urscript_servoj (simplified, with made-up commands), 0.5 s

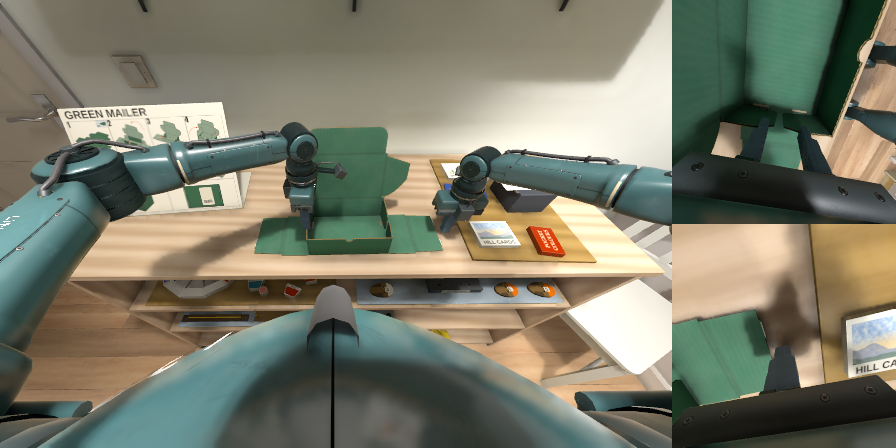R joints 83 50 -104 83 88 -72 35, 506 -314 27, -1 -1 -100, -1 -100 1, 0. L joints 81 20 -92 80 84 -85 -33, 500 68 79, -3 0 -100, -100 5 3, 40. Torso joints 440. Base. Head -1 49. Camera 105 -1 514, 65 -1 -76, -1 -100 0
right: servoj([1.4505, 0.8656, -1.8090, 1.4415, 1.5312, -1.2495, 0.6063])
right: rq_move(255)
left: servoj([1.4179, 0.3551, -1.5974, 1.4014, 1.4739, -1.4872, -0.5699])
left: rq_move(162)
set_torso([0.440])
set_base([0.000, 0.000, 0.0000])
set_head([-0.0094, 0.8639])

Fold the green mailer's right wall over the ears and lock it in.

right: servoj([1.4277, 0.8049, -1.8029, 1.3828, 1.5246, -1.2425, 0.5841])
left: servoj([1.3956, 0.3537, -1.6130, 1.3942, 1.4640, -1.4716, -0.5740])
left: rq_move(160)
set_torso([0.439])
set_base([0.000, 0.000, 0.0003])
